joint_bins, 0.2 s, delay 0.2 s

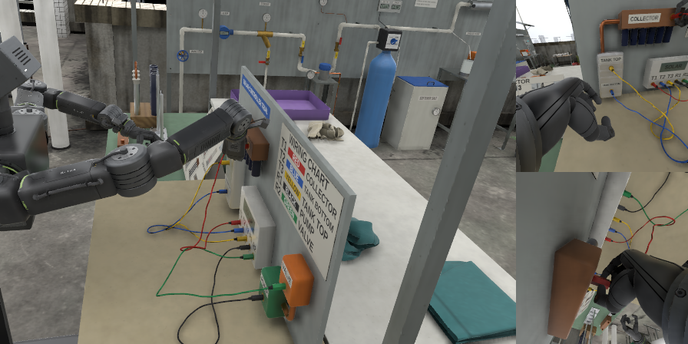R joints 106 12 -89 44 -60 75 -34, 678 11 354, 36 89 -27, -13 -24 -96, 2, tips 12 29 90, 15 48 91, 6 38 53, -9 36 46, -18 35 43. L joints 84 104 -93 133 -106 21 -122, 433 307 193, 28 -60 -75, -96 -20 -20, 15, tips 14 -20 90, 14 -59 92, 6 -36 62, -8 -34 55, -18 -33 50. Torso joints 676. Base. Camera 377 -1122 879, 27 85 -46, 96 -25 10

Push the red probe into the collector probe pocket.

128 127 128 125 128 129 127 0 128 128 128 128 128 128 128 128 128 128 128 128 128 128 128 128 128 128 128 128 128 128 48 128 128 128 128 128 128 128 128 128 128 128 128 128 128 128 128 128 128 128
